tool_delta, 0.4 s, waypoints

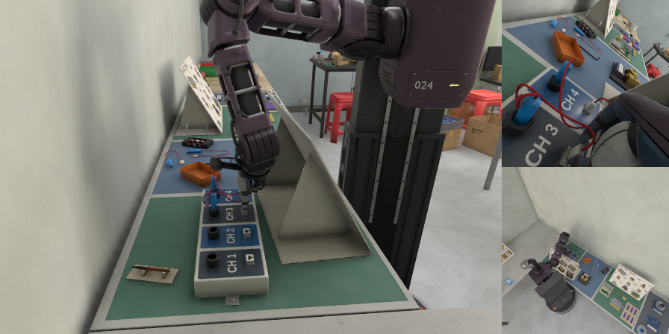R -16 395 684, -8 100 1, -3 -1 100, 9, tips 12 24 105, 13 54 106, 5 37 62, -8 34 55, -18 33 50. Base. Camera 460, 0 41 91, 100 0 0

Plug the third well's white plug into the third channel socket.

R498501500500500500491t500507500i501491500m500500499r500499500l500500500 B500500500
